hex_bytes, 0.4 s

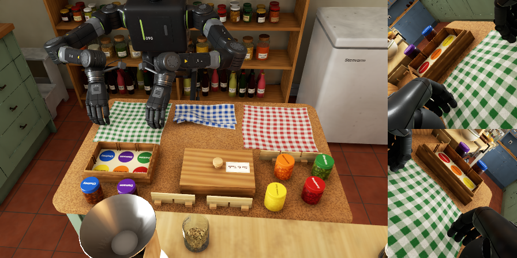R -359 705 890, 0 100 -4, 14 -4 -99, 41, tips 15 19 124, 21 75 126, 4 75 126, -13 75 122, -27 77 109. L -164 705 863, -1 100 -3, 38 3 92, 42, tips 15 -18 125, 21 -75 125, 4 -75 125, -13 -75 122, -28 -77 109. Base. Camera 1590, -2 66 75, 100 3 0

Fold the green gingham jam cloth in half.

7F780081E80080080090F80080080080080080080080080080080080080080080080180582A8008008008FA800800800800800800800800800800800800800800800800800800
